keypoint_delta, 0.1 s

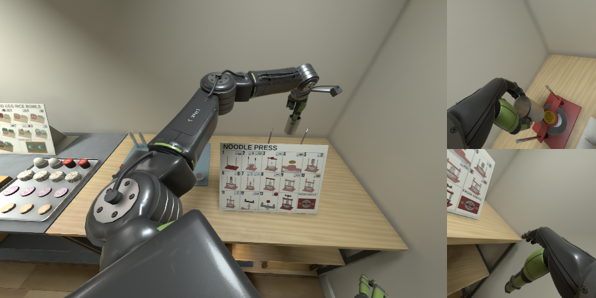R 353 575 27, 46 81 36, 64 -58 50, 96, tips 15 -12 123, 21 106 124, 4 106 125, -13 107 122, -28 104 102. L 319 352 586, -2 100 0, -49 -1 -87, 44, tips 15 -16 124, 24 -76 125, 6 -75 126, -10 -43 56, -22 -42 51. Base. Head 51 43. Camera 646, 0 68 74, 100 0 0

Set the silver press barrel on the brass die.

R499500500t500500500i500500500r500500500 L498551500509501513494501488t502474495i498514498m500513496r500500500l500500500 B500500500 E499500
